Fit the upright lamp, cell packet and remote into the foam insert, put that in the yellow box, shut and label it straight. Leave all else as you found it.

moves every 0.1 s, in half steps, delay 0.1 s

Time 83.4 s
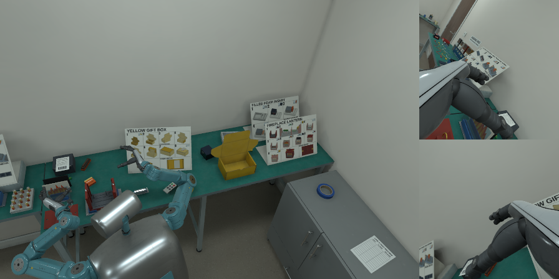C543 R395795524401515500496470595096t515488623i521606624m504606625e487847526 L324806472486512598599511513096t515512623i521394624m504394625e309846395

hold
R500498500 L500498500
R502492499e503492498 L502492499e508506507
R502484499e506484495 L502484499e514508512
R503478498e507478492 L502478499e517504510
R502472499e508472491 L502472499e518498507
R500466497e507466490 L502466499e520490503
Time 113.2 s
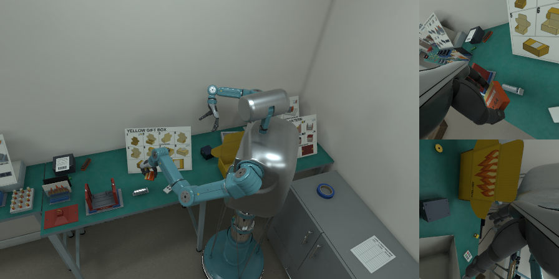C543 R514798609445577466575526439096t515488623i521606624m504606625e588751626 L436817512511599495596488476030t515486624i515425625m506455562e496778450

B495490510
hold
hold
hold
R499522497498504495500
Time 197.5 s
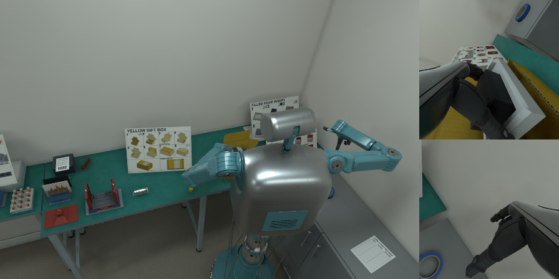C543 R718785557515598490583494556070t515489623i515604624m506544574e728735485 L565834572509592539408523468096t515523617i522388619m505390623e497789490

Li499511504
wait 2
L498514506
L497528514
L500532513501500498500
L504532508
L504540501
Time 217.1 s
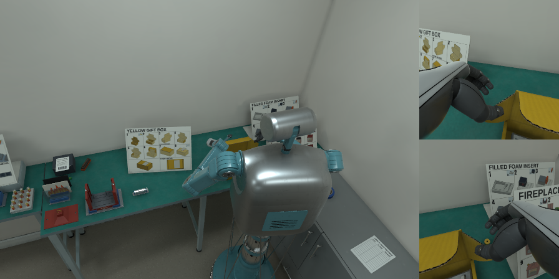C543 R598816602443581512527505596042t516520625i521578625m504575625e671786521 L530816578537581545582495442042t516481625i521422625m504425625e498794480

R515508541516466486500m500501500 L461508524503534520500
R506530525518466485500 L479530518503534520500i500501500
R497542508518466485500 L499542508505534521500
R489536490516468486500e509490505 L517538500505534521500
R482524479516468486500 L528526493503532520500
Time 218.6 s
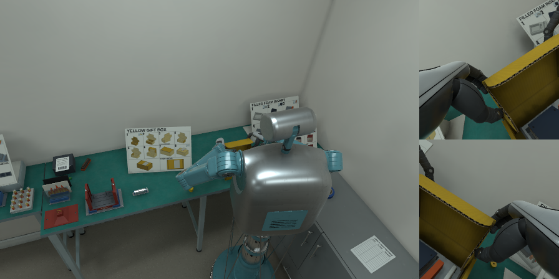C543 R588824595461591511459472587044t514517624i521577625m504576625e674780526 L542824579524591533522528407044t514483625i521424625m504424625e490787484

R514522460518500509500 L514522460519500505500
R512526462522500510500t503499500 L514524462522500504500t503500500
R510528465521500512500 L512528466524498504500
R512532468519500511500 L512532468524498504500t503500499
R511534470520500509500 L510532472521500506500e532524448
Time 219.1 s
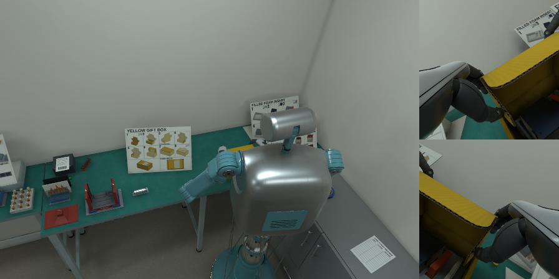C543 R591830586453585526462454580045t515517624i521577625m504576625e679790511 L545830570520584550521546414043t515482625i521423625m504424625e494794469

R509534474520502509500i500498500 L509534476519500505500e534522453
R507532481516502508500 L507530481518500504500t502501500i500502500e539520457
R508528484512500507500i500496500 L506528483516500504500e537516462
R516502485508500503500 L504518489e523510478
R525476484503502499500t502501500 Li500503500
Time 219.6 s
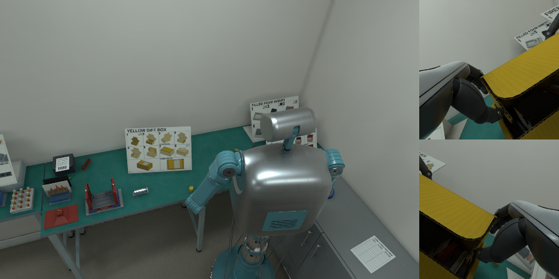C543 R593836581447576538466440572046t515516624i521578625m504576625e676799496 L547837565517576563518560422045t515483624i521422625m504424625e503799457

R525452479500510489500i500496500 L500502500i500504500
R517442470497518480500i500499500e520500473
R508442465494522475500t499501500i500501500 Lt501500500
R498448465495524473500i500502500 Li499505499
R466464464494522475500
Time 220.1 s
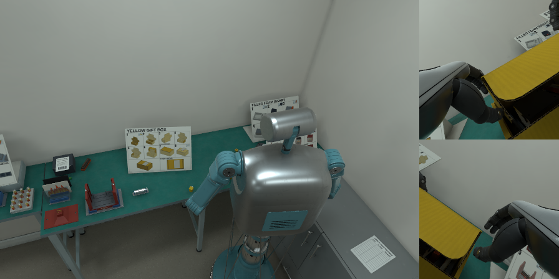C543 R599824574464584542467447578044t516517624i521575625m504576625e681799489 L547837565517576563518561423045t516483624i522422626m504424625e504800456

R436484464495518479500t499500500 Lt501500501
R423506472498514482500 Li500506499
R432524482498510487500
R456540499498506493500
R477554515
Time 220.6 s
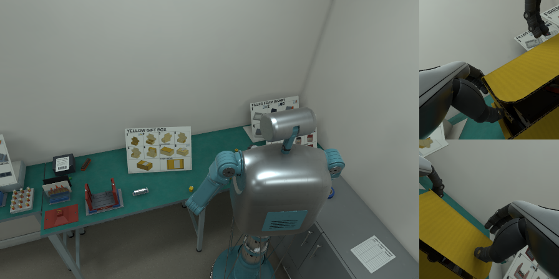C543 R584824567484589543470454584044t515518624i521576625m504576625e660805485 L547837565517576563518561422045t515484625i521423625m504424625e504800456

R488550528498500499500e485496518
R490536528496500499500e489494526 Lt501498499
R493520519 Li499504500
Li499503500
hold
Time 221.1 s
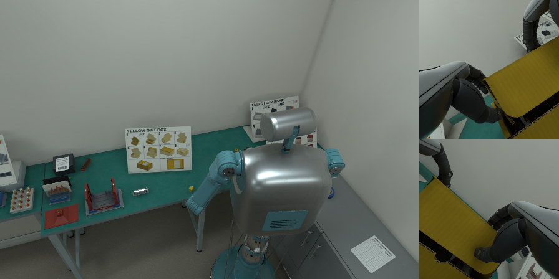C543 R581833572486590541470457585044t515517624i521576625m504576625e655804489 L547837565517576563518560422043t515483624i521426625m504424625e504800456

Lt501498500i500502500
R502504501 L498500499
R501514496498500499500t501500500 L489492496i500501500
R503524492496502499500 L481482493
R503526491492502497500 L479468494i500499500
R503522491489500496500t501501501m501499500 L479456494i500498500
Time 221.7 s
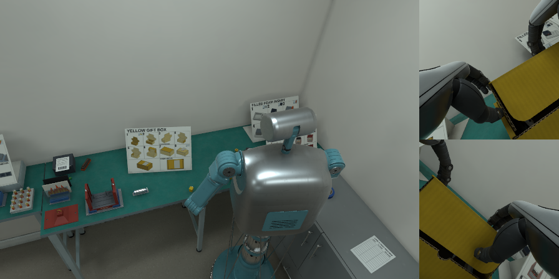C543 R582835571486591540470457585046t515516624i521577625m504577625e655805488 L545835564517576563518560422042t515482624i521427625m504424625e502799455

R503518491487500495500t501502500m501499500 L479440494t500501500i500497500
R505516487487500495500t500505500i500497500m500498500 L481430495
R504512484489500496500t500501500i500499500m500499500 L486438497e459474509
R504512482491500497500 L491454497e469480510
R507516479m500497500 L494476498
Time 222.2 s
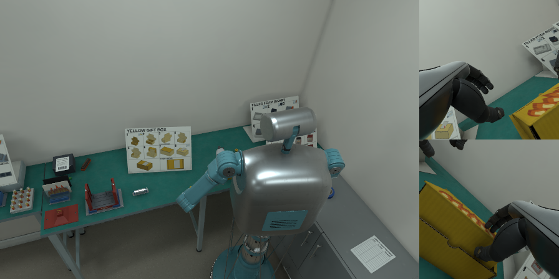C543 R583839568490594532469467589044t516519625i521577625m504578626e655804488 L540821562517576563518560422043t516482624i521424625m504424625e492793456

R509522476500500500500 L498492499
R509526474506500502500m500496499
R509528476508500503500m500495499
R507532479506500502500m500495499
R505530485506500502500m500495499
